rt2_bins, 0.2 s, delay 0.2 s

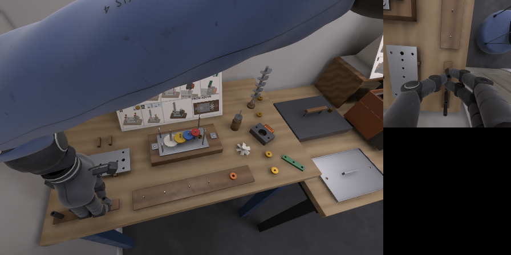R 751 181 82, 0 0 -100, -98 19 0, 0, tips 0 -11 176, 15 14 179, -15 5 176. Base. Camera 530 34 588, 53 -28 -80, -42 -91 4

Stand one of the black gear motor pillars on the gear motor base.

0 152 94 142 128 128 128 255 128 128 128 128 128 128 128 128 128 128 128 128
